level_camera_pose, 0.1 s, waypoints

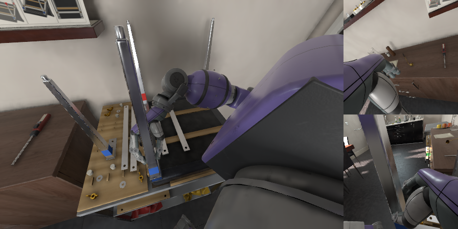R -59 307 142, 17 74 -65, -97 1 -25, 20, tips 15 29 124, 24 64 125, 7 65 125, -10 43 56. L -518 -59 -178, 0 100 0, 77 0 -64, 96, tips 15 12 123, 21 -106 124, 4 -106 125, -13 -107 122. Base. Head -50 45. Camera 521, 0 71 71, 100 0 0
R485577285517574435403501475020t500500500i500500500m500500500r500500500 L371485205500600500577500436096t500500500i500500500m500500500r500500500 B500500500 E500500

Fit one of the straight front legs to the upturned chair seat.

R485577286517574435403502476006t504531487i497483494m499485494r500499500
